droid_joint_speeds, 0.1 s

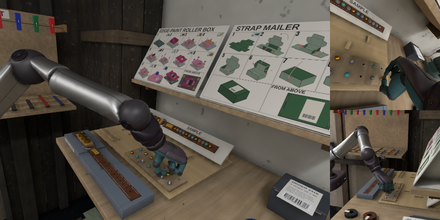R joints -12 50 -72 89 -102 -51 127, 578 -288 43, 0 0 -100, 90 -43 0, 2, tips 18 33 107, 18 56 108, 7 44 65, -10 41 57, -21 41 52. Torso joints 566. Base. Camera 207 -605 402, 69 66 -30, 71 -70 8

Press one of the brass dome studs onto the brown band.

[-0.35, -0.38, -0.24, 0.68, -0.02, 0.13, -0.43, 0.99, 0.000, 0.000, 0.000, 0.000, 0.000, 0.000, 0.000, 0.000, 0.000, 0.000, 0.000, 0.000, 0.000, 0.000, 0.000, 0.000, 0.000, 0.000, 0.00]
